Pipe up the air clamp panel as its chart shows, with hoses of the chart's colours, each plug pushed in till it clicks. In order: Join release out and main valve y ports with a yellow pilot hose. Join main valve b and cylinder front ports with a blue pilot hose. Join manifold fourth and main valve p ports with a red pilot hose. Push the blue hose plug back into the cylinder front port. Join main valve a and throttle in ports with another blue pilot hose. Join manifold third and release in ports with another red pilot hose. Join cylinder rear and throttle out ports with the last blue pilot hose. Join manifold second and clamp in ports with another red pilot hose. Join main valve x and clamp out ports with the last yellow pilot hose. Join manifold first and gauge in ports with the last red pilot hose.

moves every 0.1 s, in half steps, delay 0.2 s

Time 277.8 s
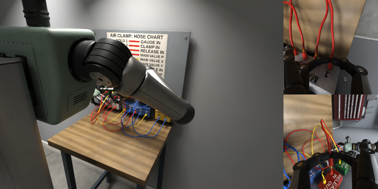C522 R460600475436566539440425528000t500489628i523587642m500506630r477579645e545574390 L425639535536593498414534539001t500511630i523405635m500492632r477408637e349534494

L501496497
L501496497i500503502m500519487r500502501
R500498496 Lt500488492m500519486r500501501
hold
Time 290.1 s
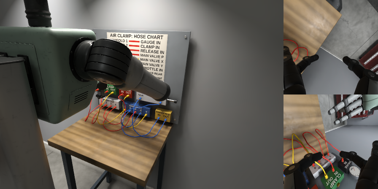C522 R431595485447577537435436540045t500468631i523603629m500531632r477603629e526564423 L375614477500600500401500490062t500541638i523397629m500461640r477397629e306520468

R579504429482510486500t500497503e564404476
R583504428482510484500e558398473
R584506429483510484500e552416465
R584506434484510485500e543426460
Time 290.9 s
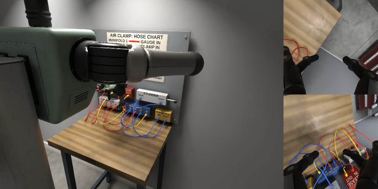C522 R467598457470592525433461563062t500460638i523603629m500539640r477603629e553529409 L375614477500600500401500489062t500541638i523397629m500461640r477397629e306520467

R586514444487510486500e527470441
R588516443487510486500e523468441
R588516443487510486500e520470440
R588516443487510486500e518476439
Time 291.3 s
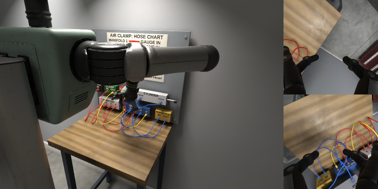C522 R487602444481597517435475572062t500460638i523603629m500539640r477603629e560521396 L375614477500600500401500490062t500541638i523397629m500461640r477397629e306520467

R587518441485510487500e514478440
R584516445488510488500e511482439
R584516447488510488500e510482442
R578514450488508488500e505490454
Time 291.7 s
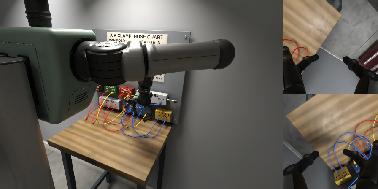C522 R506606432491599508439488578062t500460638i523603629m500539640r477603629e565516382 L375614477500600500401500490062t500541638i523397629m500461640r477397629e306520467

R563510459490506489500
R540508472493504494500
R520504486496502497500
hold
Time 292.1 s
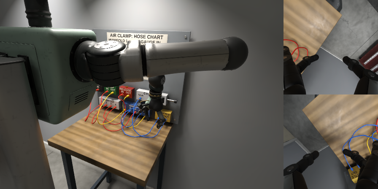C522 R522609422499600501443498582062t500460638i523603629m500539640r477603629e567514370 L375614476500600500401500490062t500541638i523397629m500461640r477397629e306520467

hold
hold
hold
hold
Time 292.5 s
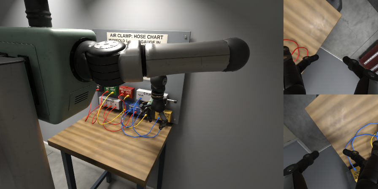C522 R523609421500600500443500582062t500460638i523603629m500539640r477603629e567515368 L375614477500600500401500490062t500541638i523397629m500461640r477397629e306520467

hold
hold
hold
hold
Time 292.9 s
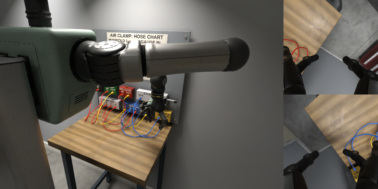C522 R523609421500600500443500582062t500460638i523603629m500539640r477603629e567515368 L375614477500600500401500490062t500541638i523397629m500461640r477397629e306520467

hold
hold
hold
hold
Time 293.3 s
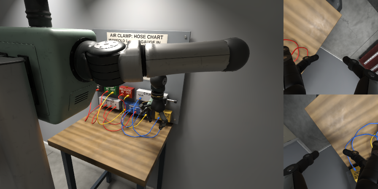C522 R523609422500600500443500582062t500460638i523603629m500539640r477603629e567515368 L375614477500600500401500490062t500541638i523397629m500461640r477397629e306520467

done
